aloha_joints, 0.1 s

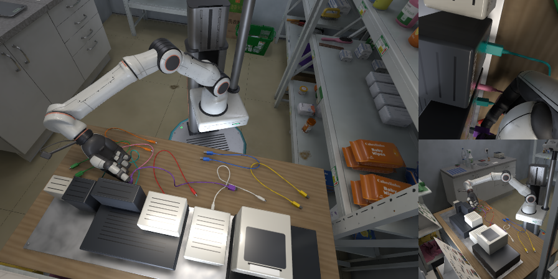R joints 66 41 66 4 118 30, 514 -447 108, 73 68 -8, -13 4 -99, 0, tips 22 53 176, 23 80 177, 9 64 89, -15 61 79, -31 59 72. Torso joints 343. Base. Camera 866 -269 810, -54 18 -82, 23 97 5
[1.153, 0.721, 1.153, 0.069, 2.058, 0.524, 0.00, 0.022, 0.053, 0.176, 0.023, 0.080, 0.177, 0.009, 0.064, 0.089, -0.015, 0.061, 0.079, -0.031, 0.059, 0.072, 0.343, 0.000, 0.000, 0.000]

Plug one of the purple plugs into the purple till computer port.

[1.153, 0.721, 1.154, 0.078, 2.050, 0.532, 0.00, 0.023, 0.070, 0.170, 0.026, 0.062, 0.170, 0.009, 0.064, 0.089, -0.014, 0.061, 0.080, -0.031, 0.059, 0.072, 0.343, 0.000, 0.000, 0.000]
